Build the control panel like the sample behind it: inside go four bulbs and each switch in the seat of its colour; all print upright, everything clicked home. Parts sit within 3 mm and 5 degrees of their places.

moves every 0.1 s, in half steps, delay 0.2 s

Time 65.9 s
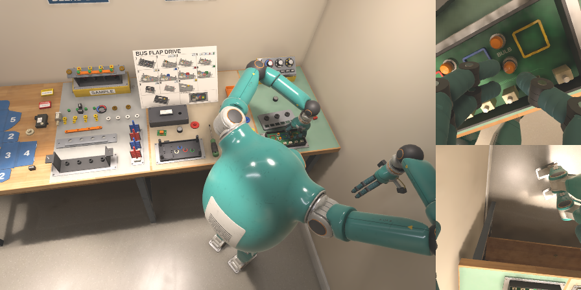C557 R670745368500600500408500462126t500425646i512574647m488574647e657670297 L620792462497600506594505468015t500516645i512484647m488486646e558721496

L482512511487500478500
L493516505493500489500
L500528500
L500538500
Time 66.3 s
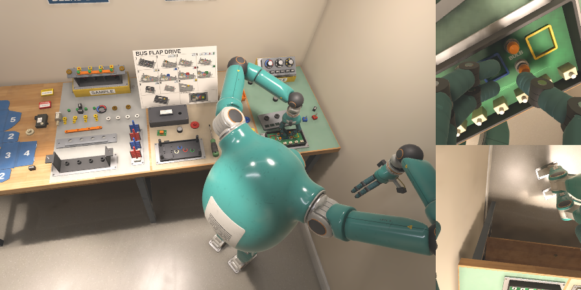C557 R669745369500600500408500462126t500425646i512574647m488574647e657670297 L615792465517598494593482468015t500516645i512484647m488484647e540722501

L499536502
L499534502t500504503
L503532500
L507532498t500506505
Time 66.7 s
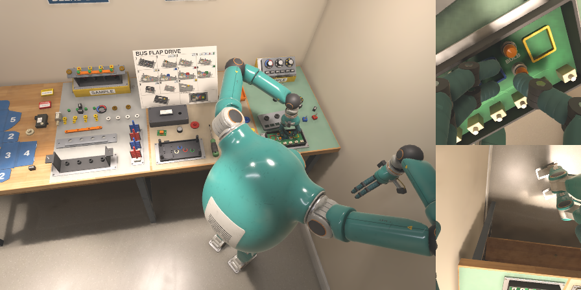C557 R669745368500600500408500462126t500425646i512574647m488574647e657670297 L616794464521598493592478468012t500513643i512484647m488484647e538724501

Lt500509506
Lt500512508
Lt500515508
L496532502t500517509
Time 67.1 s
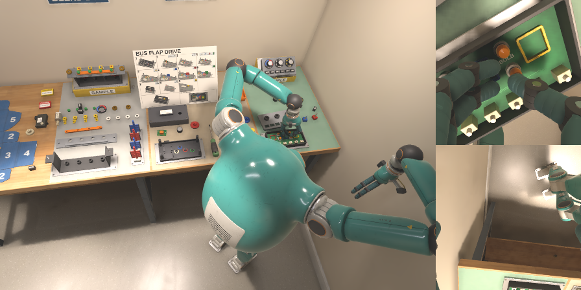C557 R669745368500600500408500462126t500425646i512574647m488574647e657670297 L618794464521597493592478468007t500508641i512484647m488484647e540725501

L496530502t500519509
L489524504t500521509
L484512507t500522508
L488496505500500506500t500522507
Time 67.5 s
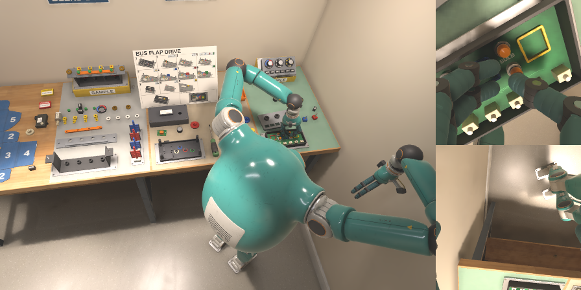C557 R669745368500600500408500462126t500425646i512574647m488574647e657670297 L617794464521598493592478468008t500509643i512484647m488484647e540725501

L500476503t500519505i500499500m500499500
L518450516504494508500t500503500
L533440533505488512500t500490496e541458492
L553460552506486515500t500487496
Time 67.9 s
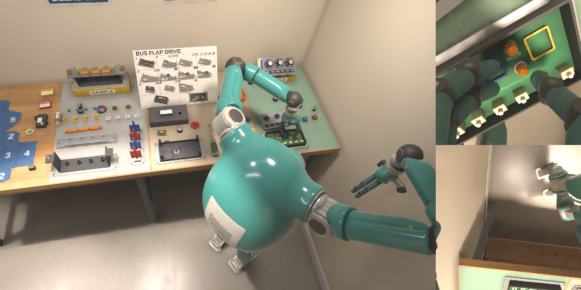C557 R670745369500600500408500462126t500425646i512574647m488574647e657671297 L616790466518598494593481469031t500532651i512484647m488484647e538723501

L570486569506486515500t500490497
L577504576504486514500t500495498
L574512576505486512500
L568514571505486512500
